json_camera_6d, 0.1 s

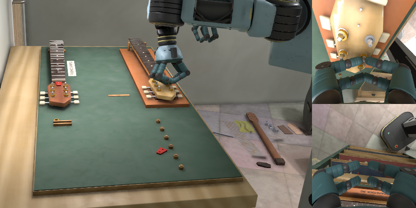R 189 -241 1766, -7 91 40, 36 40 -84, 13, tips 19 -15 109, 19 15 109, -19 14 109, -19 -14 109. L 50 -55 1429, 10 99 7, 91 -12 41, 4, tips 19 9 109, 19 -11 109, -19 -4 107, -19 5 106. Base. Camera 574, 7 -91 -40
{"right": {"position": [0.189, -0.241, 1.766], "rotation": [0.930, -0.086, 0.357, 0.361, 0.398, -0.843], "gripper": 0.013, "thumb": [0.019, -0.015, 0.109], "index": [0.019, 0.015, 0.109], "middle": [-0.019, 0.014, 0.109], "ring": [-0.019, -0.014, 0.109]}, "left": {"position": [0.050, -0.055, 1.429], "rotation": [-0.412, -0.024, 0.911, 0.906, -0.116, 0.407], "gripper": 0.004, "thumb": [0.019, 0.009, 0.109], "index": [0.019, -0.011, 0.109], "middle": [-0.019, -0.004, 0.107], "ring": [-0.019, 0.005, 0.106]}, "base": [0.000, 0.000, 0.000]}

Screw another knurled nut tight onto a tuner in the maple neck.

{"right": {"position": [0.189, -0.241, 1.767], "rotation": [0.930, -0.086, 0.357, 0.361, 0.398, -0.844], "gripper": 0.013, "thumb": [0.019, -0.015, 0.110], "index": [0.019, 0.014, 0.109], "middle": [-0.019, 0.014, 0.109], "ring": [-0.019, -0.014, 0.109]}, "left": {"position": [0.037, -0.055, 1.428], "rotation": [0.076, -0.014, 0.997, 0.991, 0.109, -0.074], "gripper": 0.000, "thumb": [0.019, -0.006, 0.095], "index": [0.019, 0.011, 0.087], "middle": [-0.019, 0.012, 0.090], "ring": [-0.019, -0.012, 0.090]}, "base": [0.000, 0.000, 0.000]}
